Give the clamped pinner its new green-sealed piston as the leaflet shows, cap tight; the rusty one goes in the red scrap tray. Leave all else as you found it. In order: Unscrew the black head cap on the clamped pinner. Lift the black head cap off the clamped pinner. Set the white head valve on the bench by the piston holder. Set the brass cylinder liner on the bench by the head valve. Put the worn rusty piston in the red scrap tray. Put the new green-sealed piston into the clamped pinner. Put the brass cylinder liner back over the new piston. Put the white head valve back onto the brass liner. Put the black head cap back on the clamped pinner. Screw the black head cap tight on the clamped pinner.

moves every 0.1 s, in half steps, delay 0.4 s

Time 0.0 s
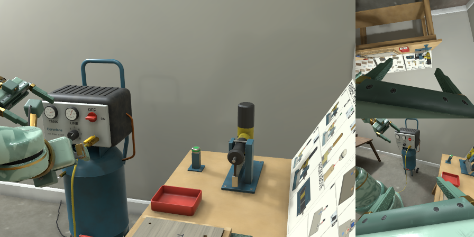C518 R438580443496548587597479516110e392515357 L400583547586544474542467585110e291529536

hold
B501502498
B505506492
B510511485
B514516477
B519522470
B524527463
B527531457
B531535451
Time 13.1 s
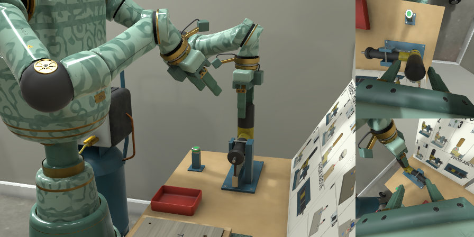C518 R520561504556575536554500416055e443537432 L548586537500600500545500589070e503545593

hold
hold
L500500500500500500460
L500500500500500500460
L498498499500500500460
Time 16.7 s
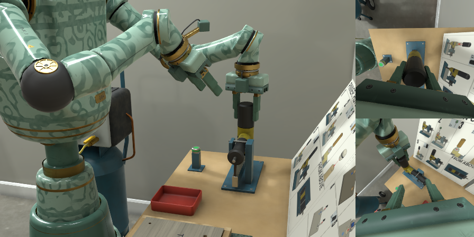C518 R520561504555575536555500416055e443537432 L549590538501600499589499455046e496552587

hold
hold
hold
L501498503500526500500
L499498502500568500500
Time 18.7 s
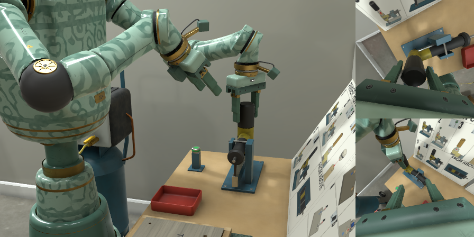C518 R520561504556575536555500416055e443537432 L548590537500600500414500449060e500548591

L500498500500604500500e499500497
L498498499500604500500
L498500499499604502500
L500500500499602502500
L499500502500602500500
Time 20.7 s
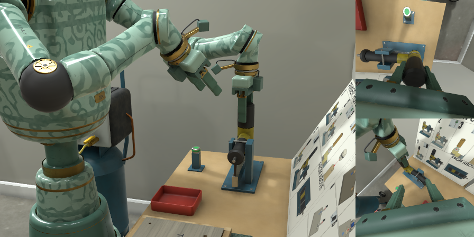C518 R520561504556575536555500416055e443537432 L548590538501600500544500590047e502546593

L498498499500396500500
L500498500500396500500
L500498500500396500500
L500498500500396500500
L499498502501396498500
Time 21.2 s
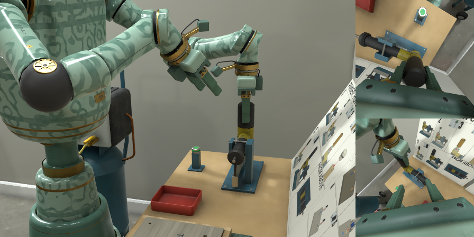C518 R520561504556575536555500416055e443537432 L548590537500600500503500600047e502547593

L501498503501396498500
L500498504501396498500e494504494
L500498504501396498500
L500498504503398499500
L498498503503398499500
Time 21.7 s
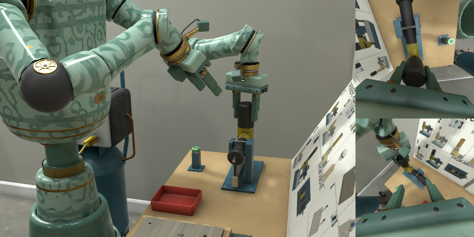C518 R520561504556575536555500416055e443537432 L548590537500600500417500556047e501547592

L497498505503396499500
L497498505503396499500
L497498505503396499500
L497498505503396499500
L495498504503396499500
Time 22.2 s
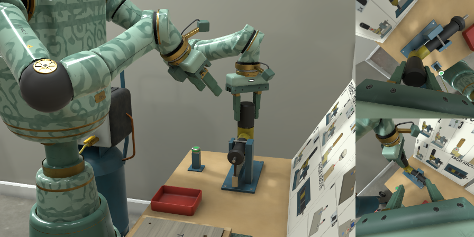C518 R520561504555575536555500416055e443537432 L549590537500600499408500462047e500548591

L495498504502396501500
L496498502502396501500e493508489
L496498502502396501500
L496498502502396501500
L496498502502396501500
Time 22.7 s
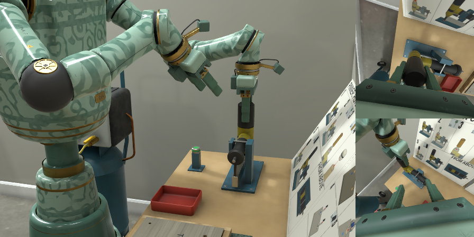C518 R520561504555575536555500416055e443537432 L549590537500600499482499402047e500549590

L497498501502398501500
L497498501502420501500
L498498499502462501500
hold
hold
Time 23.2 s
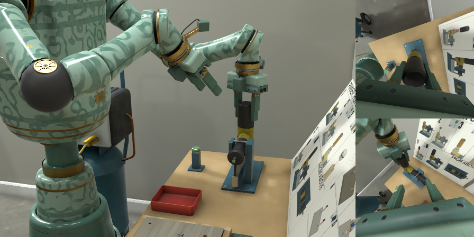C518 R520561504555575536555500416055e443537432 L549590538501600499574499432047e498551588

L498498499502500501514
hold
hold
hold
L499500502500508500500
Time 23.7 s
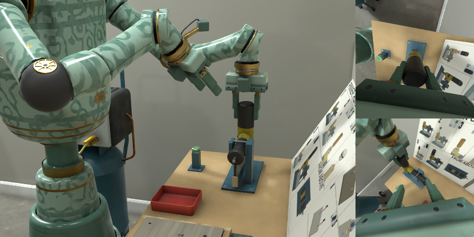C518 R520560504556575536555500416055e443537432 L549590538501600499593499463047e497552587

L499500502500544500500
L499498502500584500500
L500498500499600502500
L498500499499602502500
L498500499500604500500
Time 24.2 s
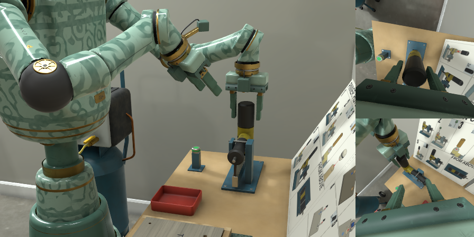C518 R520561504556575536555500416055e443537432 L549589538500600500592499461061e497551587

L499498502500604500500
L499498502500604500500
L498500499500604500500
L498500499500604500500
L499498502500604500500
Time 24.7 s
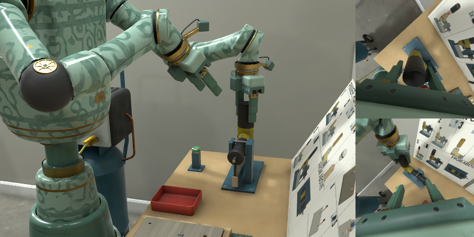C518 R520561504556575536555500416055e443537432 L548590537500600500525500403061e499550589

L500498500499602502500
L498500499501602503500
L497498501500604500500
L499498502500604500500
L499500502500604500500
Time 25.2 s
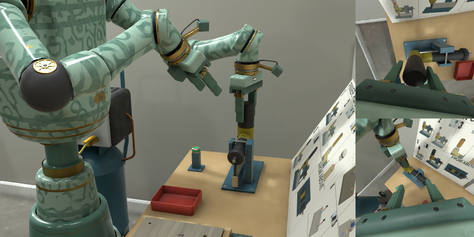C518 R520561504556575536555500416055e443537432 L548589538501600500432500426061e500549591

L498500499500602500500e498502499
L498500499500602500500
L498498499500604500500
L500498500499604502500
L498500499499604502500
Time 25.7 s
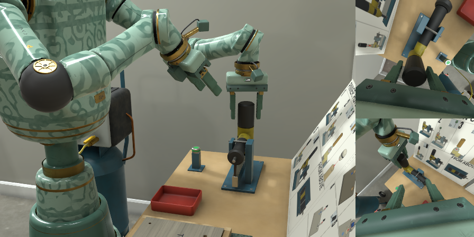C518 R520560504556575536555500416055e443537432 L548589538500600500401500517061e501547592

L498500499500602500500
L500498500498604499500
L499498502498604499500
L499498502500596500500
L500498500500558500500
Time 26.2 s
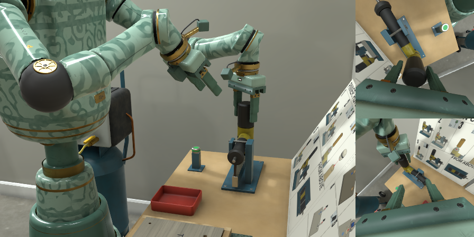C518 R520560504556575536555500416055e443537432 L548590537500600500461500592061e502547592

L498498499500520500500
hold
hold
L500500500500498500460
L500500500500498500460
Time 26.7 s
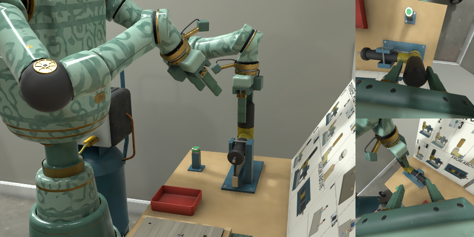C518 R520560504556575536555500416055e443537432 L548589537500600500543500590061e502546593

L500498500500500500460
L498498499499500502490
L498498499499492502490
L498498499500456500490e494506494
L498498499498418499500
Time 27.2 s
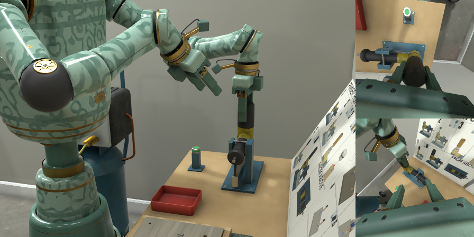C518 R520561504556575536555500416055e443537432 L548589538501600500544499590047e502546593

L498498499498400499500
L500498500501396498500
L500498500501396498500
L500498500501396498500
L499498502501396498500
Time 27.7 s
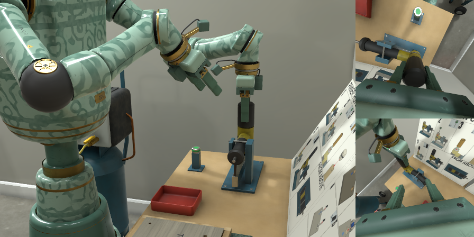C518 R520561504556575536555500416055e443537432 L548589537500600500513500599047e502547592

L501498503501396498500
L500498504501398498500
L500498504503396499500e494506494
L500498504503396499500
L500498504503396499500
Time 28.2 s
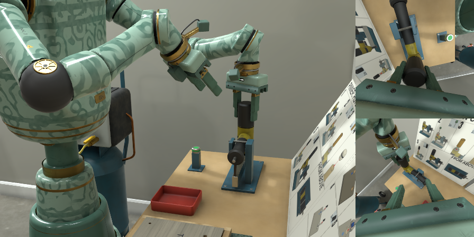C518 R520561504556575536555500416055e443537432 L548589537500600499423500564047e501547592

L497498505503398499500
L497498505503396499500
L497498505503396499500
L497498505503398499500
L497498505503396502500
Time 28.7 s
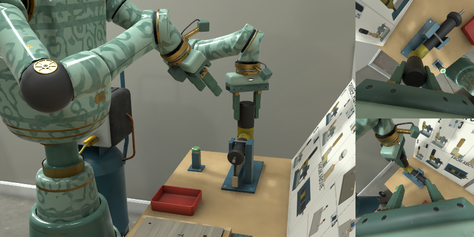C518 R520561504555575536555500416055e443537432 L549589537500600499405499470047e501548591

L497498505503396502500
L497498505502396501500e493506489
L496498502502396501500
L496498502502396501500
L496498502502396501500
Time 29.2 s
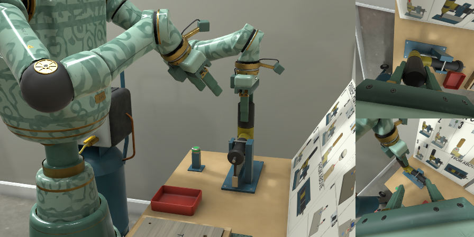C518 R520561504555575536555500416055e443537432 L549589537500600499473499404047e500549590

L498498503502398501500
L499498502502404501500
L499498502502440501500
hold
hold
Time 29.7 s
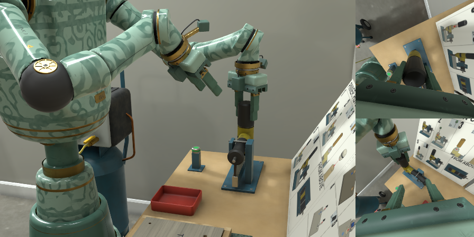C518 R520561504555575536555500416055e443537432 L549589538501600499566499425047e498550589

hold
L499498502502500501514
hold
hold
hold
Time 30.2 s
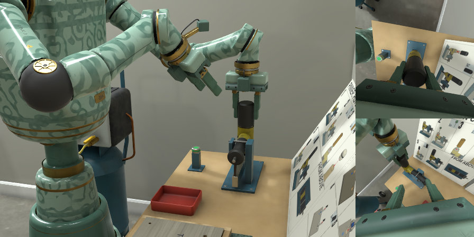C518 R520560504556575536555500416055e443537432 L549589538501600499593499462047e497551588

L498500499499524502500
L498500499499566502500
L499500502500594500500
L499498502500602500500
L498498499500604500500
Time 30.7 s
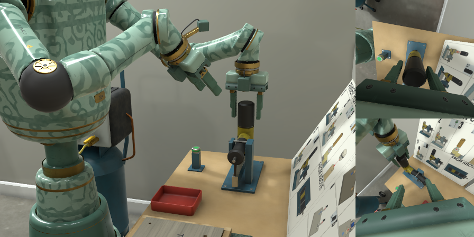C518 R520560504556575536555500416055e443537432 L549589538500600500592500460061e497551587

L498498499500602500500
L498498499499602502500
L500500500499604502500
L500500500500604500500
L498500499500604500500
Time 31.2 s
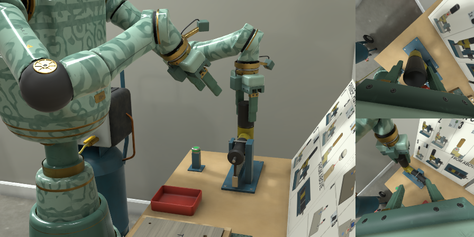C518 R520561504556575536555500416055e443537432 L548589538500600500525500403061e499550589

L497498501500604500500
L499498502500604500500
L500498500500604500500
L498500499499604502500
L498500499499602502500
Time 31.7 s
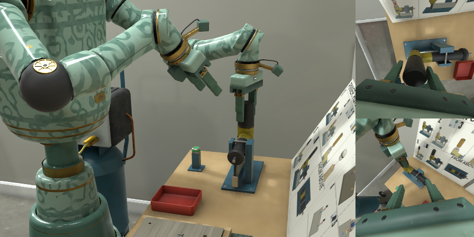C518 R520561504556575536555500416055e443537432 L548589537500600500433500426061e500548591

L498498499500602500500e498502499
L497498501500604500500
L497500501500604500500
L500500500500604500500
L500500500500604500500
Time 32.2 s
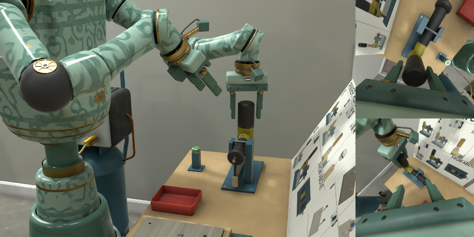C518 R520561504556575536555500416055e443537432 L548589537500600500401500516061e501547592

L498498499500604500500
L498498499500602500500
L500498500499602502500
L499498502499604502500
L499500502498580499500
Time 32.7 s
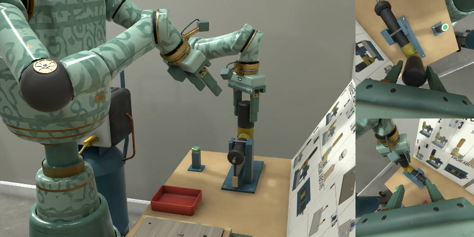C518 R520560504556575536555500416055e443537432 L548589537500600500461500592061e502547592

L498500499498538499500
hold
hold
hold
L499498502500500500460
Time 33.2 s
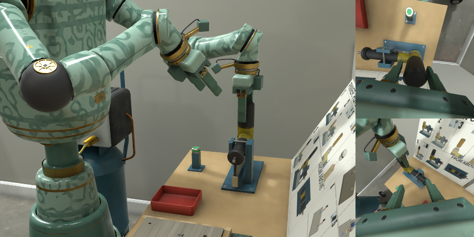C518 R520561504556575536555500416055e443537432 L548589537501600500543500590061e502546593

L499498502500500500460
L500500500500500500460
L499500497500500500490
L498500499500476500490
L498500499500434500490e494506494
L498500499500404500500
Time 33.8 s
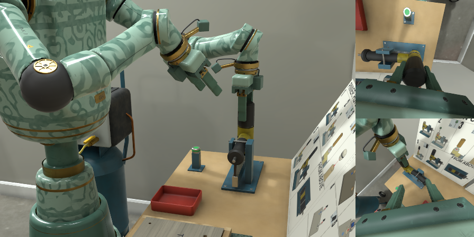C518 R520561504556575536555500416055e443537432 L548589538501600500544500590046e502546593

L498500499500396500500
L500500500500396500500
L500500500500398500500
L499500502501396498500
L501500503501396498500
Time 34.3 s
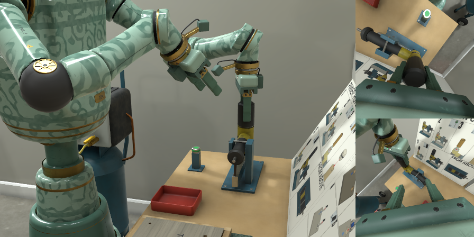C518 R520560504556575536555500416055e443537432 L548589537500600500492500600046e502547592

L501500503501396498500
L500500504501396498500
L500500504503396499500e494506494
L500498504503396499500
L498498503503396499500
